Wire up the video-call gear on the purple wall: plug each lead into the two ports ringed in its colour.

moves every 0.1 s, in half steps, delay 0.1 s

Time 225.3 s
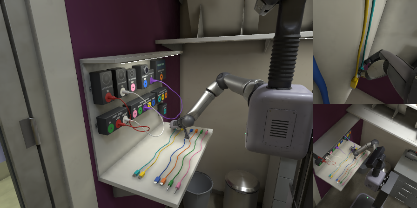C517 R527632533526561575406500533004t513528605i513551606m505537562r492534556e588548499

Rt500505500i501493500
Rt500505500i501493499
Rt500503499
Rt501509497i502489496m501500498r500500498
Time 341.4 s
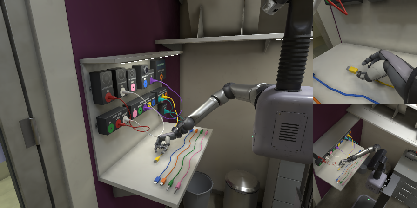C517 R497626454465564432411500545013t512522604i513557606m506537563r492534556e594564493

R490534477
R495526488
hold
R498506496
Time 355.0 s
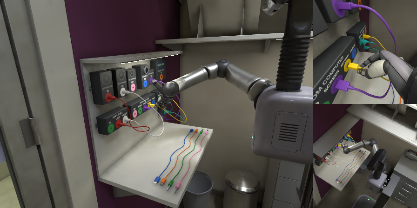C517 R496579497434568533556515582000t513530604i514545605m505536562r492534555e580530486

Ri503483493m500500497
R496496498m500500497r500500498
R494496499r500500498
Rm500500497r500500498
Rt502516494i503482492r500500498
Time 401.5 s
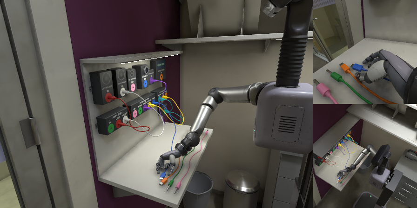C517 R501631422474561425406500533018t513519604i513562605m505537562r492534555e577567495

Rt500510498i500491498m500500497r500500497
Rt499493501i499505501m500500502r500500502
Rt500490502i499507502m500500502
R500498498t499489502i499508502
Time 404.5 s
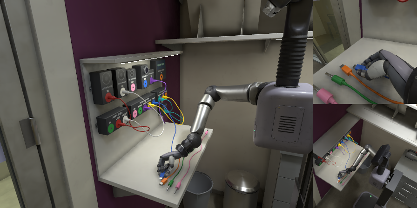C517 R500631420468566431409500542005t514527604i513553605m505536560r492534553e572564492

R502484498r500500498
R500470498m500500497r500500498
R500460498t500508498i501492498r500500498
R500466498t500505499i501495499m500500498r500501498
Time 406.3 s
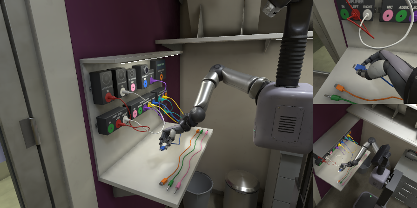C517 R503603433458570443426509566006t513527605i513553605m505538554r492536548e578535495

R508412567504554494500t501516495i503484495e535438493
R506416567504554500500i502483494
R503420564506554504500t501516495
R501422564505554510500
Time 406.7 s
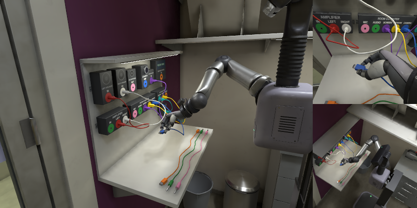C517 R504590445446573457447511584005t513527604i513552606m505538553r492537547e584525494

R497424562505554514500t501512496i502488496m500500499
R495428560505552516500t500508498i501492498
R493430558504552518500m500500501
R493432558504550520500r500499500
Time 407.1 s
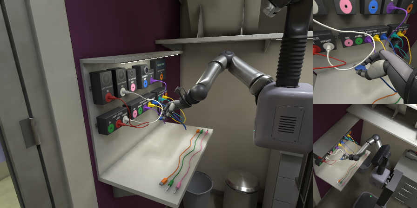C517 R503578455433570476473506596006t513527605i513552606m505538552r492537547e587520493

R493434556506550523500
R495432558506550525500
R495432556506550527500
R497430558506550527500
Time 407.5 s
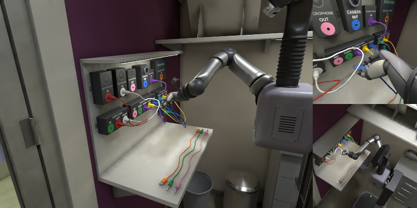C517 R501568465422562497498502600006t513527605i513553606m505538554r492536547e587516491

R497428558506548527500
R495426562504546526500
R489428563504544526500
R475438562504542524500
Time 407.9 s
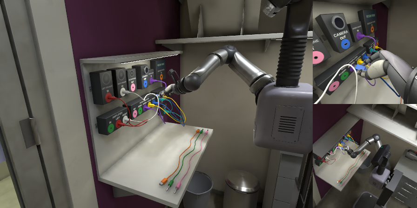C517 R501557475416551519523501597006t513527605i513553606m505538554r492536547e586513488

R465452557502536522500e469506485
R467470539503524514500
R478484522501514508500
hold
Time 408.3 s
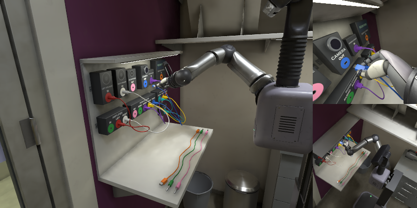C517 R496548486416540538543504590006t513527605i513553606m505538554r492536547e582513486

hold
hold
hold
hold
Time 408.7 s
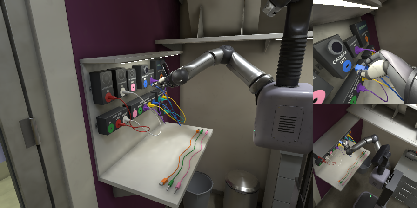C517 R495548486417539539544505590006t513527605i513553606m505538554r492536547e582514485

hold
hold
hold
hold
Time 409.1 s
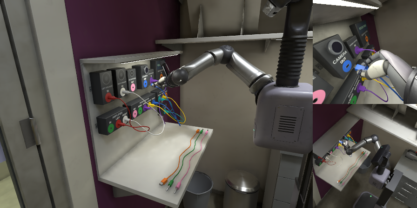C517 R495548486417539539544504590006t513527605i513553606m505538554r492536547e582514485

hold
hold
hold
hold
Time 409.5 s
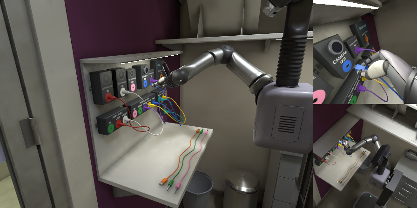C517 R495548486417539539544504590006t513527605i513553606m505538554r492536547e582514485

hold
hold
R486496499498504496500
R474492500497508492500
R468494503497508492500
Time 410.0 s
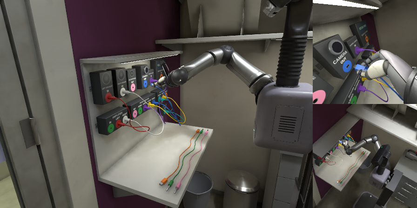C517 R494547487417540540545504589006t513527605i513553606m505538554r492536547e581514485

R469496505499506494500
R477502508
R485504511
R491504509
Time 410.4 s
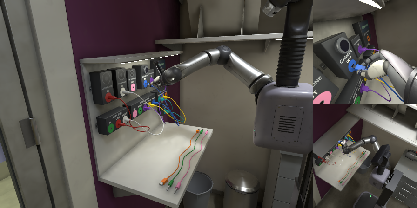C517 R490547488420543542548504588006t513527605i513553606m505538554r492536547e577514482

R493502507
hold
R496496500
hold
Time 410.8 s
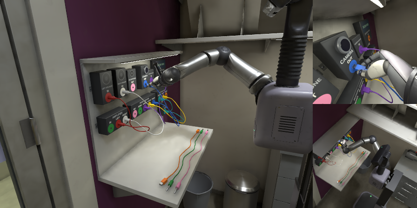C517 R489548489420543542548504588006t512527605i513553606m505538554r492536547e577515482

Rt502510497i502489497
Rt502512496i502487496
Rt502513496i502486495m500500499
Rt503514496i503484495r500501500
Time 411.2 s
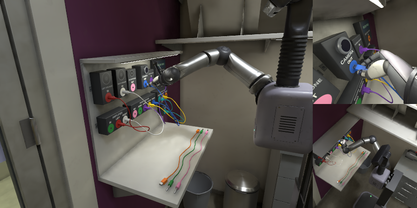C517 R489548489420543542548504588005t512527604i513553606m505538554r492536547e577515482

Rt503516495i503483494
Rt503519493i503481492
R496496498502500502500t503520493i503479492
Rt504521492i504479492
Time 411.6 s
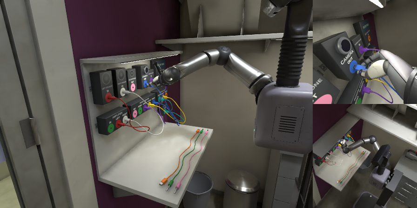C517 R489548489420543542548504588005t512527605i513552605m505538553r492537547e577515482

R496494498504500504500r500500499
R494494499503502506500
R494492499499502508500
R492492499497504508500
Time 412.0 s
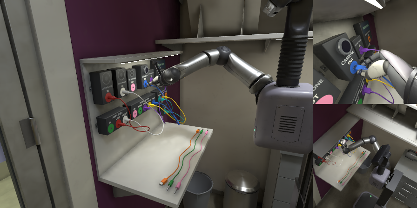C517 R489547489419541543548504587005t512528604i513552606m505537553r492537547e576515482

R490494499504502504500t503520492
R488494501510504499500
R488496501506502499500
R488498501500504502500
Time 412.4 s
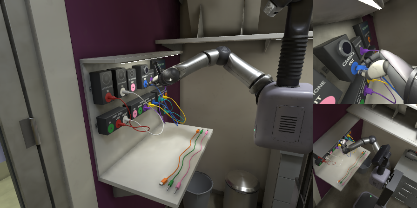C517 R488546489420539545550503587004t511528604i513553606m505537553r492537546e576515481

R488500501496502504500
hold
R490500501498500502500
hold
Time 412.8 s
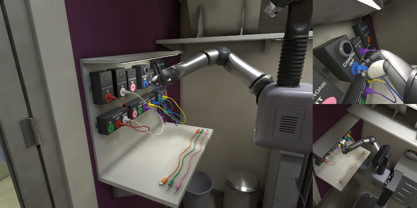C517 R488546489420539545551505586004t510529604i513553606m505537553r492537546e575515481

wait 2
R490500501497500510500t505521492i504476490
R490500501494500518500t505523491i505475489
R490502501497504514500i504474488
R488502499501506506500
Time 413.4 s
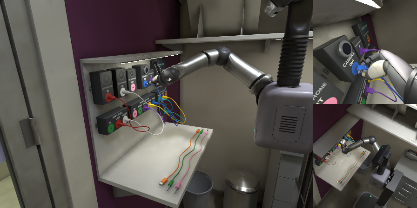C517 R488546489419537545551508586004t509529604i513553606m505537553r492537546e575515481

R490500501499500506500
R490500503497492510500
R490500505497492508500
R488500503500498502500
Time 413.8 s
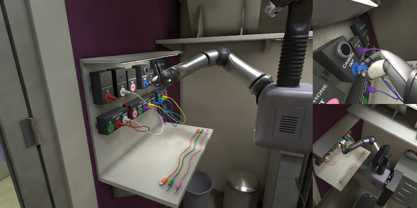C517 R488546489417533544550512586004t508529604i514553606m505537553r492537546e576516482

R486498501502502498500
hold
hold
hold
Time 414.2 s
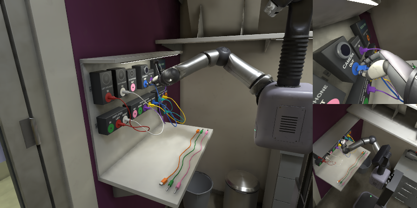C517 R488546489417534545551511585004t508529604i515552606m505537553r492537546e575515482

hold
R492500501500498502500t507521492i503477490
R496500500498498504500t506519493i502478491
R498502500497496506500i503479492
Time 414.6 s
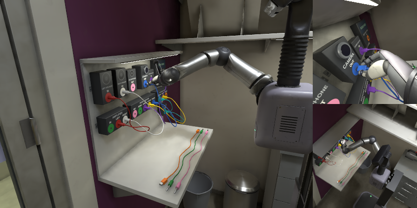C517 R488546489417533545551511585004t508529604i513553606m505537553r492537546e575515482

R498502500497496508500t506518494i503480493
R496498500499498506500t506517494
R496498498502500502500
Ri504481493
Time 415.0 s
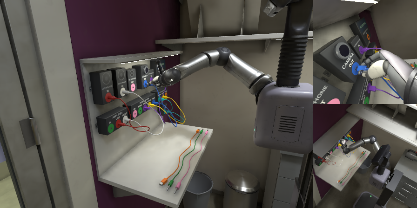C517 R488546489415532543549514586004t508528604i513553606m505537553r492537546e576515483

hold
hold
hold
hold
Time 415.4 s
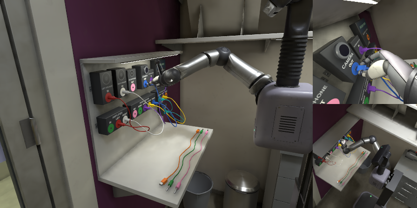C517 R488546489416532544550513586004t508529604i516552606m505537553r492537546e576515483

hold
R498498498500500502500t505515495i499482493
R502500496498500504500i499483494
hold
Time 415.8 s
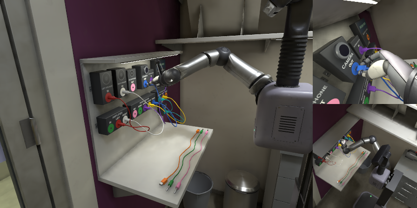C517 R488546489416532544550514586004t508528604i513553606m505537553r492537546e576515483

R502500496t505515495i503484494
Rt505513496i503486495
Rt504508498i502490497
Rt504507499i501491498m500500501r500499501
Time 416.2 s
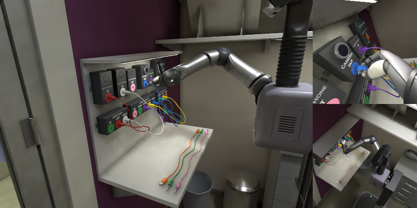C517 R488546489415531543549515586005t509528604i514553606m505537553r492537546e577515483

Rm500500502r500499502
hold
hold
R500496500502498502500t503509498i501490497m500500501r500500501
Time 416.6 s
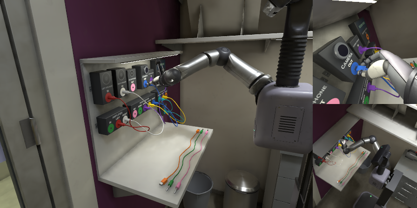C517 R489546489415531543549515586006t510527605i513553606m505537554r492536548e577515483

R498496500502498504500t503510498i501489497
R498494500503498506500
R496494500503498506500t504512497i502488496m500500499
R496496502501498506500t504514496i502486495r500500499
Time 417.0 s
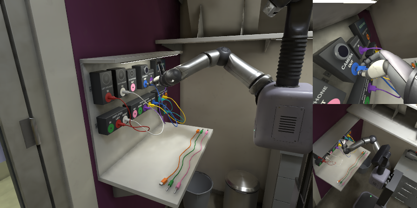C517 R489546489414529543548515586006t510527605i513553606m505537555r492536548e577515483

R494496501t504515495i502484495m500500498
R492498501498500502500t505517494i503483494
R490500501500502500500t505518494i503481494
Rt505519494i503480493
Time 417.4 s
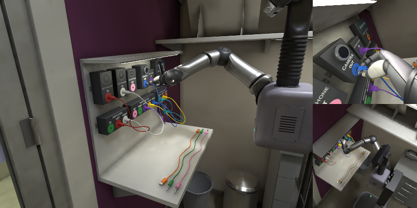C517 R488545489414527542548516586005t509528605i513552606m505537553r492536547e577516484

R490500501500502500500r500501499
R490500501m500501500
hold
hold
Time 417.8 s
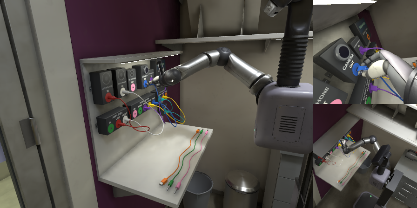C517 R488545489414528543548516586005t508528605i513552606m505538553r492537546e577516483

hold
R490502499500508502500
R490502497500512502500
R492504501499498506500
R494504505497484506500
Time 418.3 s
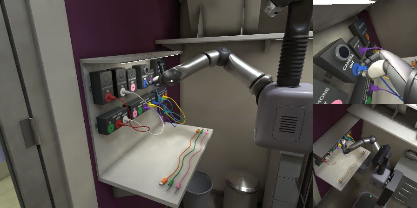C517 R488545489415527545551517585005t508528605i513552606m505538553r492537546e576516482

R494502505502490500500
R490498499506504495500
R490500497504504496500
R490502501498496502500
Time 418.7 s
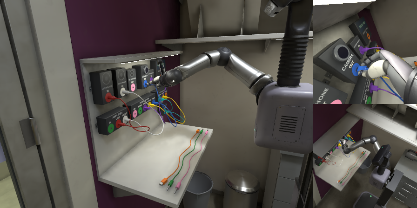C517 R488545490413526542547517586005t508528605i513552606m505538553r492537546e577516484

R492502503496494504500
R490500503498498502500
R488500499500502498500
R488500499502504498500
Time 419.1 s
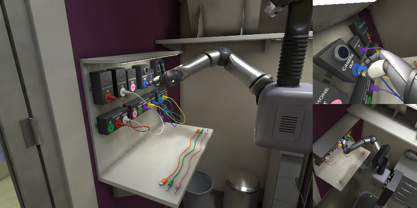C517 R488545490413526542547518587005t508528605i513552606m505538553r492537546e577516484

hold
hold
hold
R490500501498500502500i504479492
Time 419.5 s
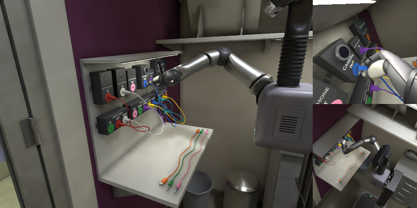C517 R488545489414527544549517586005t508528605i513552606m505538553r492537546e576516483

R490498501t506520493
R490498501498502502500
R488498501500504500500
R490498501500500502500
